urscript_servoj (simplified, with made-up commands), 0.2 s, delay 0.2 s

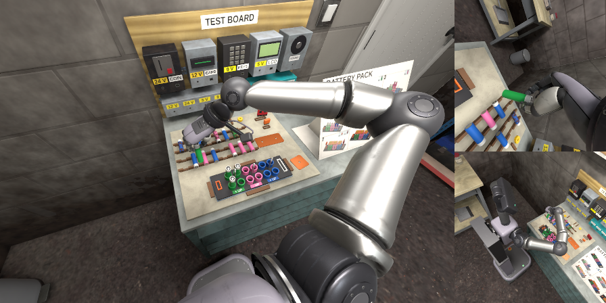R joints 138 60 52 119 -49 -46 -57, 433 -83 1012, 30 4 -95, -4 100 2, 6, tips 11 26 104, 13 52 105, 6 37 57, -9 35 50. Torso joints 720. Base. Head -25 52. Camera 118 -34 1386, 56 -26 -79, -42 -91 0
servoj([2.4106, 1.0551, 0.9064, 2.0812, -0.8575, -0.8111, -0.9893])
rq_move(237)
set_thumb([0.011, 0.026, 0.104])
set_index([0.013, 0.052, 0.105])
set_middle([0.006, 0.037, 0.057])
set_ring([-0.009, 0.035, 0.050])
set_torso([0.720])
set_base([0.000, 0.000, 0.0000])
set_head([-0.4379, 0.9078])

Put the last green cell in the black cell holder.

servoj([2.5645, 1.6977, 0.9371, 2.3464, -0.9960, -1.1930, -1.2437])
rq_move(255)
set_thumb([0.012, 0.031, 0.103])
set_index([0.015, 0.045, 0.104])
set_middle([0.006, 0.036, 0.057])
set_ring([-0.008, 0.035, 0.050])
set_base([0.000, 0.000, 0.0001])
